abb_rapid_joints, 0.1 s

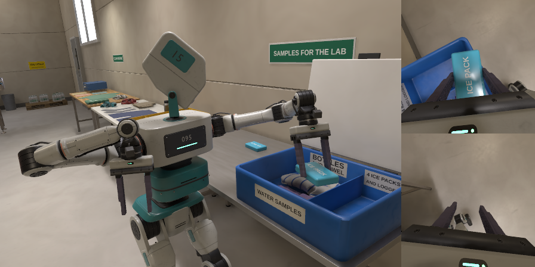R joints 137 76 -105 137 -72 103 93, 308 -313 212, 18 -11 -98, -54 -84 0, 69. L joints 103 46 -79 84 -87 91 14, 578 246 247, 31 -15 -94, -43 -90 0, 85. Torso joints 300. Base. Camera 1102 -615 687, -78 56 -28, 60 80 -7
T_ROB_R: MoveAbsJ [137.0,75.8,-104.6,137.4,-71.5,103.4,93.2], vmax, fine, tool0;
T_ROB_R: g_MoveTo 69.4;
T_ROB_L: MoveAbsJ [103.1,45.9,-79.3,84.0,-87.5,91.4,14.2], vmax, fine, tool0;
T_ROB_L: g_MoveTo 84.8;
Set_torso [299.8];
Set_base [0.0,0.0,0.0];

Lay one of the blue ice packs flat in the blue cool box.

T_ROB_R: MoveAbsJ [137.1,75.9,-104.5,137.6,-71.5,103.4,93.2], vmax, fine, tool0;
T_ROB_L: MoveAbsJ [103.3,46.0,-79.2,84.2,-87.5,91.5,14.3], vmax, fine, tool0;
T_ROB_L: g_MoveTo 76.8;
Set_base [0.8,0.0,0.3];
